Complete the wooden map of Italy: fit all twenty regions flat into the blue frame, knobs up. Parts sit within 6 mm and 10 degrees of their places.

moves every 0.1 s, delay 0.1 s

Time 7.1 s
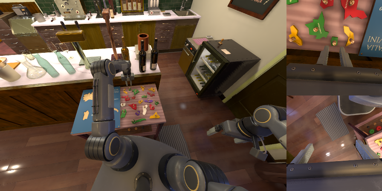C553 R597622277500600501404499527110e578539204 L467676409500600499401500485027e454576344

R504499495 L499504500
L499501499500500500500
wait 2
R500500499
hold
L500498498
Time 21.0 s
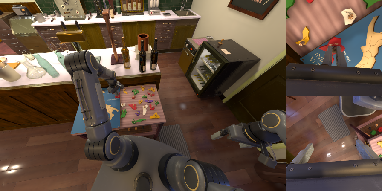C553 R600622274500600500404500528110e577540203 L439676381500600500446500416010e443557330

L435499500500527501500
L436500500501527501500
L435500500501528500500
L436499501500527500500
L435499501500527500500
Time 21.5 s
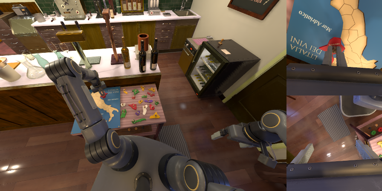C553 R600622274500600500404500528110e577540203 L406676381500600500413500450010e424563326

L437499501500527501500
L436499500500527501500
L439500500501526500500
L445501500501523500500
L455503500500519500500
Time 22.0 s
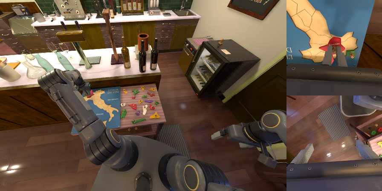C553 R600622274500600500404500528110e577540203 L374676382501600500400501494010e409575324

L473508500500513501500
L486513500500507501500
L496514500
L499511500
L500506499
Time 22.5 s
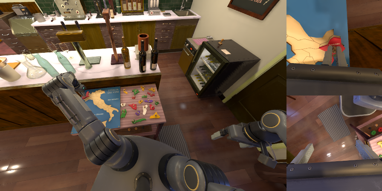C553 R600622274500600500404500528110e577540203 L364681382500600500400500510010e403586324

L501501499
hold
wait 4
L501498499
hold
hold
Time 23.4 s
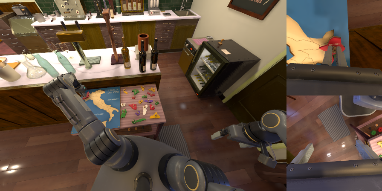C553 R600622274500600500404500528110e577540203 L364682382500600500400500509010e403587325

L501499499
hold
L501500499
L501501499500501500500
L501502499
L500503499
L500504499
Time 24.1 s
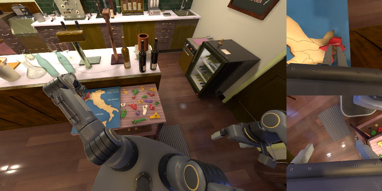C553 R600622274500600500404500528110e577540203 L364683382500600500401500510010e403587325

L500504499
L500503500
hold
L500500499
L500499499
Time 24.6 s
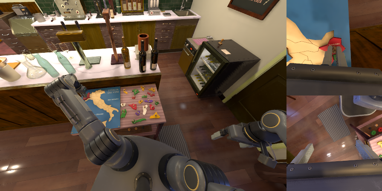C553 R600622274500600500404500528110e577540203 L364685382500600500401500510010e402589325

hold
hold
L500499499501500500510
L500499499501500500509
hold
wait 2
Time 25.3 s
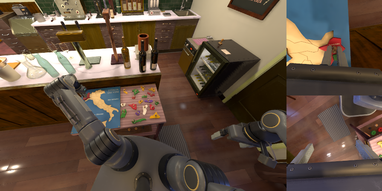C553 R600622274500600500404500528110e577540203 L364686382500600500401500510019e402589325

hold
L501496499
L501491499
L502485500
L505481500
L516481502500501500508
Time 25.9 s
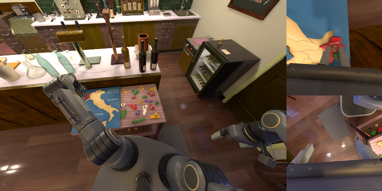C553 R600622274500600500404500528110e577540203 L364683382500600500401500510019e402587324

L529486504
L545493507
L557497508e518479504
L563498509
L566499510
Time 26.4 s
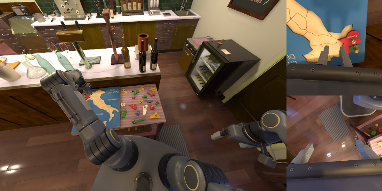C553 R600622274500600500404500528110e577540203 L380677385500600500401500511027e409577325

L565499510
L565499510
L565499510
L567499510
L566499510
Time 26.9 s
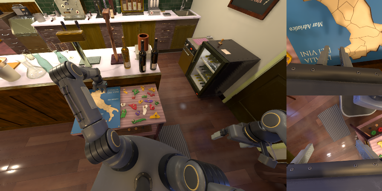C553 R600622274500600500404500528110e577540203 L413677391500600500401500511027e422569330

L565499510
L565499510500501499500
L565499510
L565499510
L566499510
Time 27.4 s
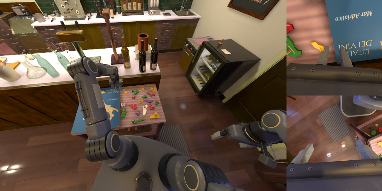C553 R600622274500600500404500528110e577540203 L447677396500600500401500512027e438568336

L563499510
L560500509
L550503508
L537507505500501500500
L521510503
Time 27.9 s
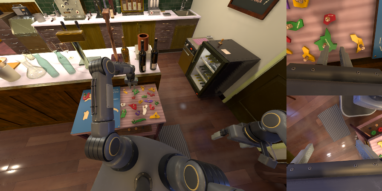C553 R599622274500600500404500528110e576540203 L477678401500600500401500512027e455572342

L509510501
L502507500
hold
hold
hold
